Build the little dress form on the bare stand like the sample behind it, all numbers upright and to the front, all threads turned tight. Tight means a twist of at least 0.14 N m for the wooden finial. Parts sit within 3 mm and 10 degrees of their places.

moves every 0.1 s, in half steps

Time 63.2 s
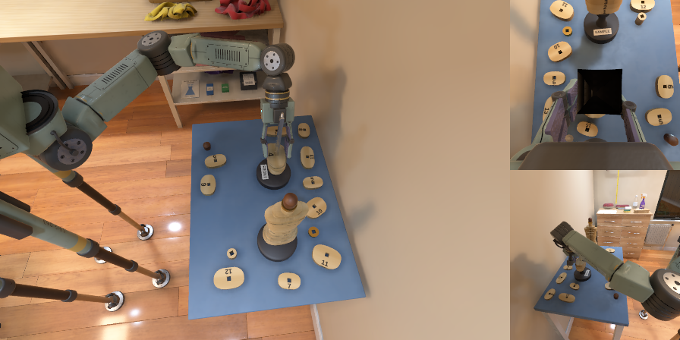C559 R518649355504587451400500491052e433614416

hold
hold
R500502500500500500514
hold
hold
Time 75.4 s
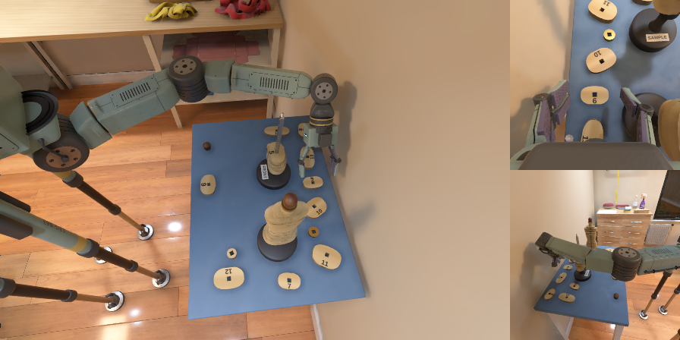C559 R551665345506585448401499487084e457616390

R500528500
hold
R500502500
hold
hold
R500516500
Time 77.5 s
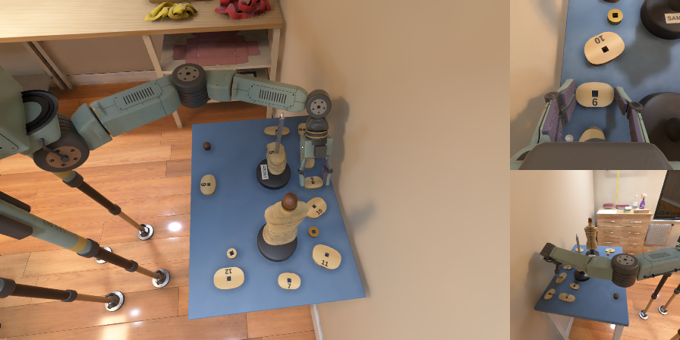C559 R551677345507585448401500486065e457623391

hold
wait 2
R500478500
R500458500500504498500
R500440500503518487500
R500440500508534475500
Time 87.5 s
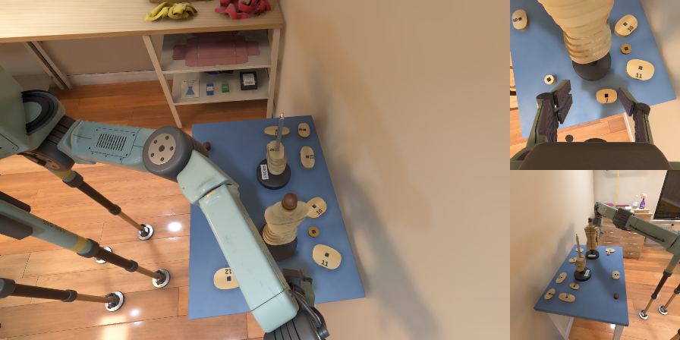C559 R520654271504587550599503487079e464601313

R540570488504488493500
R524556496
R513540501
R507522502
R502508501500500500500
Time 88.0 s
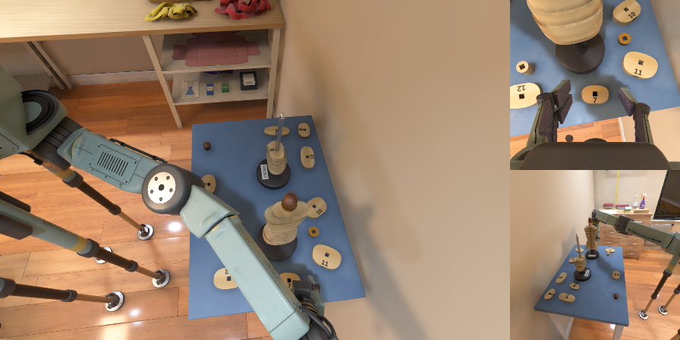C559 R525667269504585552600500493079e462612304

hold
hold
R500518500
R500534500
R500542500
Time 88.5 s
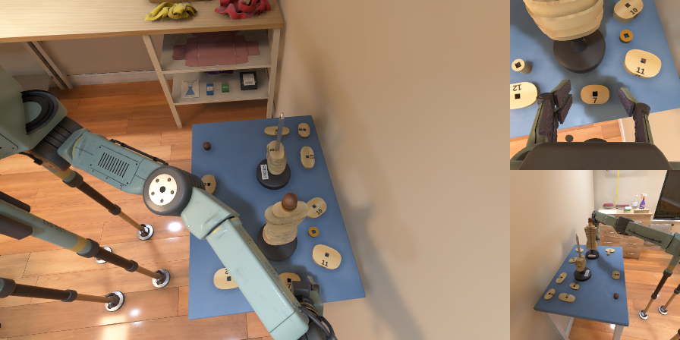C559 R525670269503585552600500493079e462613303

R500538500
R500528500
R500520500
R500510500
hold
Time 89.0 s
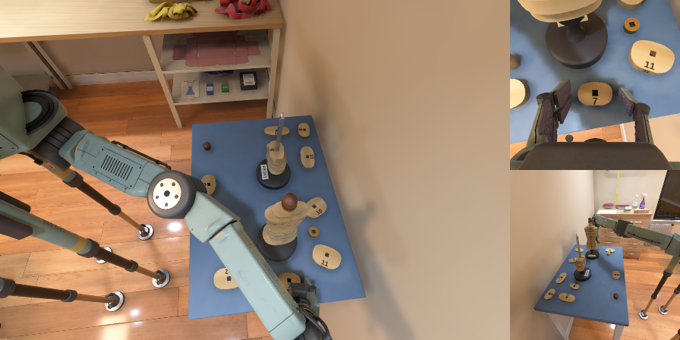C559 R525677269503585552600500493079e462617304

hold
R500500500500500500474
hold
hold
hold
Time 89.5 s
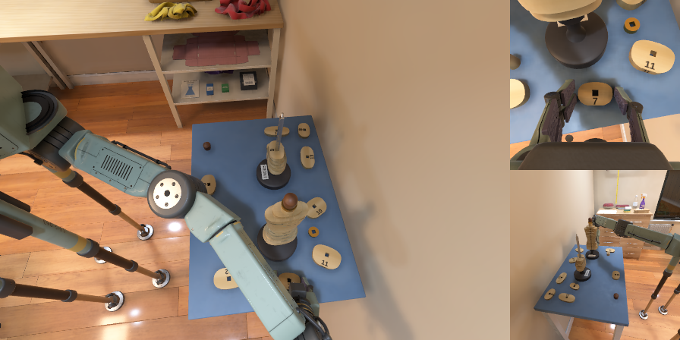C559 R525677269503585552600500493065e463617304

hold
hold
hold
hold
hold
hold
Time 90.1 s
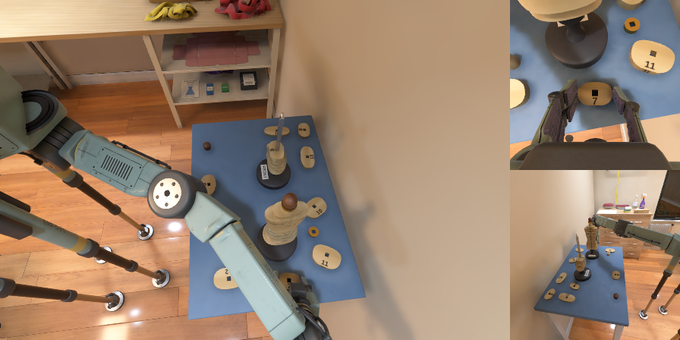C559 R525677269503585552600500493058e463617304

R485488500
R468474498500502500500
R451458500500508500500
R437450504500516500500e509424566
R425438515498530500500e506406579
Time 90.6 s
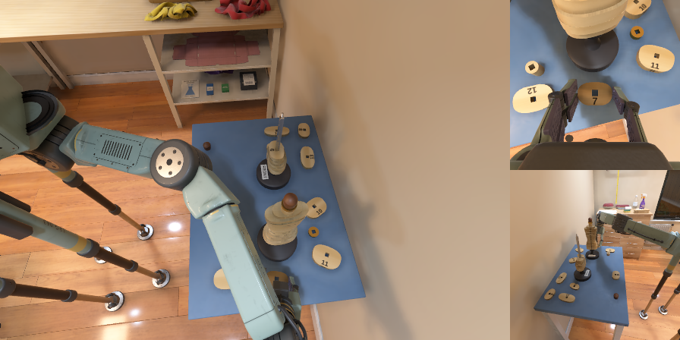C559 R514668269509585552599499484058e465606314

R420428525500542502500e496402588
R420422535501552504500e492418599
R429424543501556504500
R437426553501560504500
R441424561500564502500e475446620
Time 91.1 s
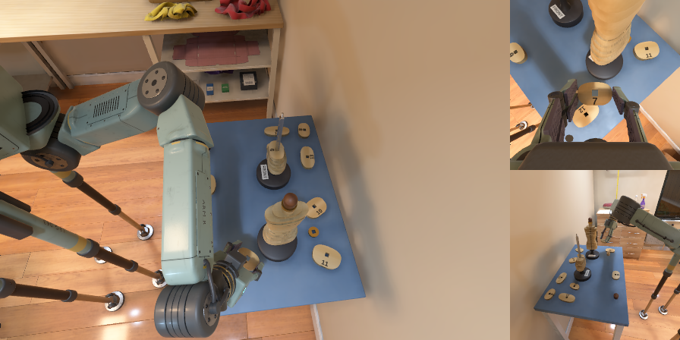C559 R495649280533585541578499438058e462584340

R451426566500566502500e480482631
R463428572500564502500e471492636
R469426580502564501500e446476642
R476424583502560501500e431476640
R483422587502558501500e427500643
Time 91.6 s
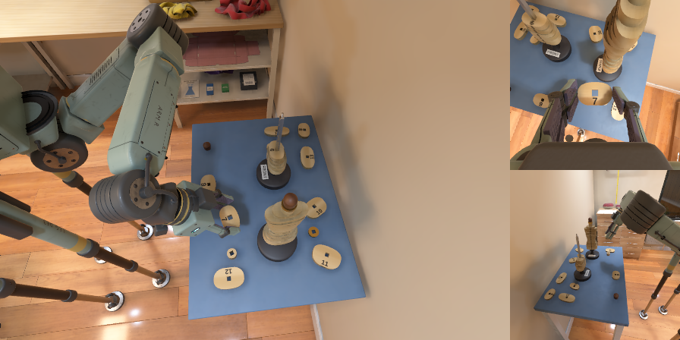C559 R486629300550585517532500405058e451578376

R492424591500552502500
R506424594500536502500
R516420595500522500500
R531422595
R545426596
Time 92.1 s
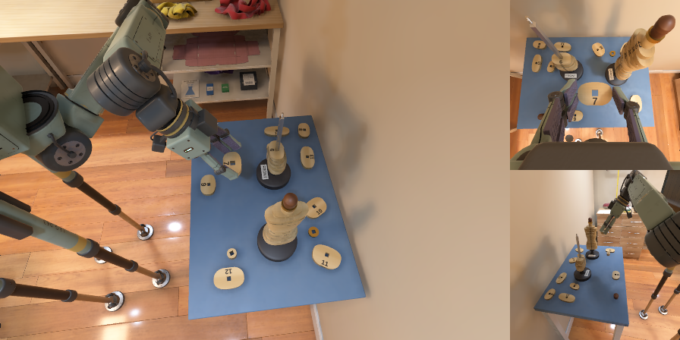C559 R489609325552585504508499400058e434584404

R561436592
R570448587502500500500
R580462585e493516514
R579476575e504518507
R572490564
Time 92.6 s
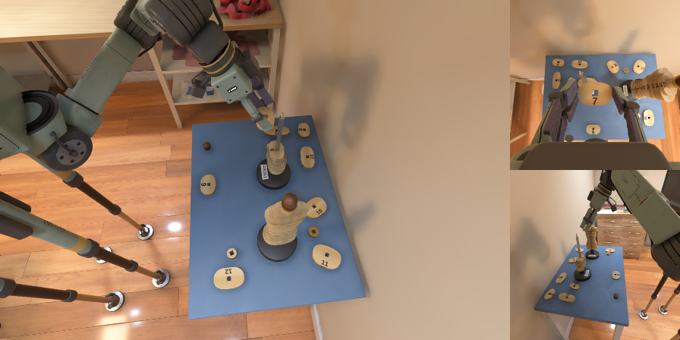C559 R506599344551586504508500400058e430588409

R561498552
R544502536
R531502523
R515502511
hold
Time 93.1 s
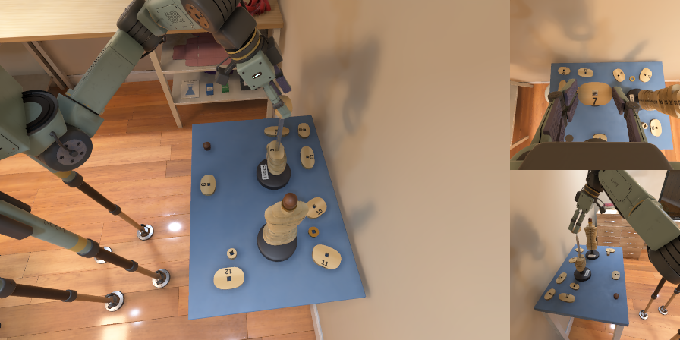C559 R517599354552585504508500400058e431589409

hold
hold
R501510498
R501520498
R500524500
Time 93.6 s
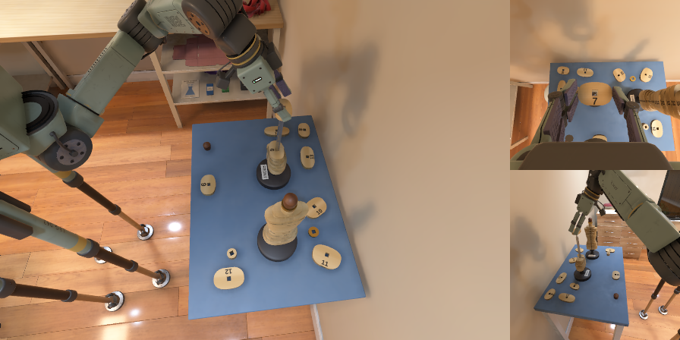C559 R517601353552585504508500400058e431590410

R500520502
R500520500
R500518500
R500518500
R500520500
